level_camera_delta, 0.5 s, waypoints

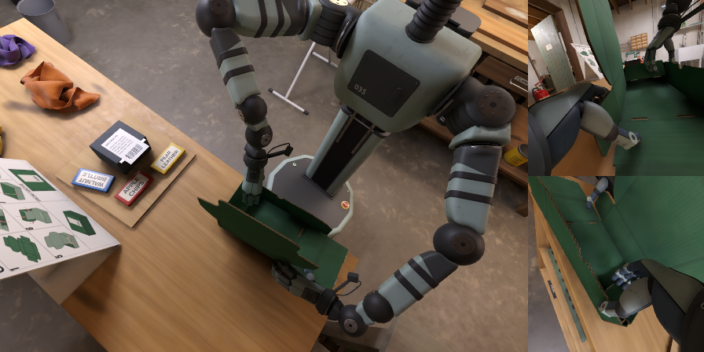R 60 746 316, 10 99 9, -19 11 -98, 43, tips 12 12 104, 18 67 105, 3 67 105, -11 68 102. L 164 777 110, -23 67 70, 93 36 -3, 75, tips 15 2 103, 17 -81 106, 3 -89 105, -11 -90 102. Base. Camera 805, 10 89 44, 99 -11 0

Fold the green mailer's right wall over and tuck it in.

R489504504508497499498t499502501i500500500m500500500r499498500 L502505502499502500501t493502499i501506501m500500500r500500500 B500500500
